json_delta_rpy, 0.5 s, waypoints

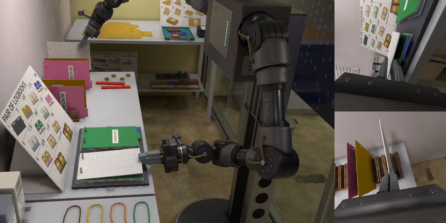R 653 -581 1038, 57 -4 -82, -8 -100 0, 2. L 454 256 894, 99 -5 -10, -10 1 -100, 14. Base. Camera 613 1293 1616, -20 -87 -46, -98 20 5

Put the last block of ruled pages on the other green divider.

{"right": {"position": {"x": 2.0, "y": 9.8, "z": 120.0}, "rotation": {"roll": 0.0, "pitch": 0.3, "yaw": 0.4}, "grip": 0.00}, "left": {"position": {"x": -33.4, "y": -13.6, "z": 60.0}, "rotation": {"roll": 0.0, "pitch": -0.3, "yaw": 0.3}}, "base": {"forward": 0.0, "left": 0.1, "turn_left": 0.0}}
